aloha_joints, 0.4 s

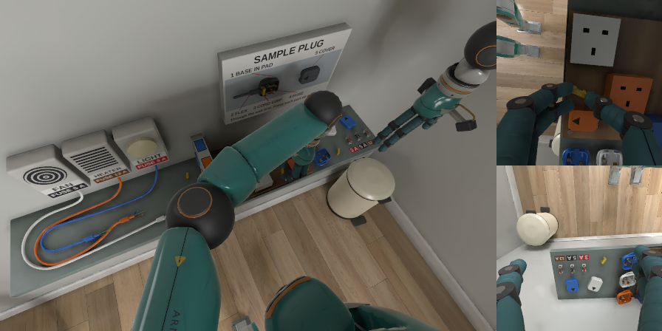R joints 67 94 -52 108 100 -92 -61, 396 -409 174, -1 -1 -100, -5 100 -1, 126, tips 0 -75 146, 12 74 147, -12 74 147. L joints 95 -1 -71 52 -102 94 76, 454 -137 55, 2 12 -99, 99 10 3, 12, tips 0 14 145, 12 -15 147, -12 -14 146. Torso joints 483. Base. Camera 212 94 633, 43 -21 -88, -35 -93 5
[1.660, -0.014, -1.233, 0.900, -1.788, 1.644, 1.330, 0.09, 0.000, 0.014, 0.145, 0.012, -0.015, 0.147, -0.012, -0.014, 0.146, 1.177, 1.640, -0.900, 1.880, 1.754, -1.609, -1.062, 1.00, 0.000, -0.075, 0.146, 0.012, 0.074, 0.147, -0.012, 0.074, 0.147, 0.483, 0.000, 0.000, 0.000]

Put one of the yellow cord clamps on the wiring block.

[1.671, -0.070, -1.240, 0.829, -1.793, 1.624, 1.313, 0.00, 0.000, 0.011, 0.144, 0.012, -0.009, 0.145, -0.012, -0.013, 0.146, 1.176, 1.641, -0.900, 1.880, 1.755, -1.608, -1.063, 1.00, 0.000, -0.075, 0.146, 0.012, 0.074, 0.147, -0.012, 0.074, 0.147, 0.483, 0.000, 0.000, 0.000]
